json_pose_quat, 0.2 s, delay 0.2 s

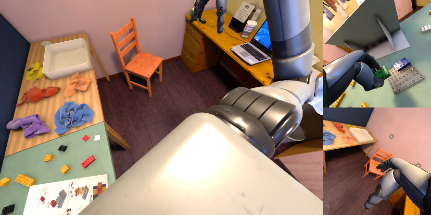R 356 -491 527, 0 0 -100, 100 0 0, 96, tips 17 -13 122, 29 106 123, 6 107 125, -18 107 121. L 199 610 119, 0 0 -100, 8 100 0, 27, tips 17 -23 123, 25 -67 124, 6 -67 124, -14 -43 57. Base. Camera 101 -45 737, 38 -34 -86, -66 -75 0
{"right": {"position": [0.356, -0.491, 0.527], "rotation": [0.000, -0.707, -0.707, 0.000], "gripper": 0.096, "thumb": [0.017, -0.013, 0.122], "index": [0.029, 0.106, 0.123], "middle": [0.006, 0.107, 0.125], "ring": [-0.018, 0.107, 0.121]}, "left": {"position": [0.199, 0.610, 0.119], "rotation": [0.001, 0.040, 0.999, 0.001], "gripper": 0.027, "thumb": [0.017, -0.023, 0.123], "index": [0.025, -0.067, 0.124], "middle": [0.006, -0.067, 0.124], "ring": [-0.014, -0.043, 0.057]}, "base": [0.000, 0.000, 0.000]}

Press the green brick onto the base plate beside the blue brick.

{"left": {"position": [0.184, 0.610, 0.129], "rotation": [-0.003, 0.039, 0.999, -0.003], "gripper": 0.012, "thumb": [0.018, -0.033, 0.122], "index": [0.025, -0.062, 0.124], "middle": [0.006, -0.062, 0.123], "ring": [-0.013, -0.042, 0.057]}}
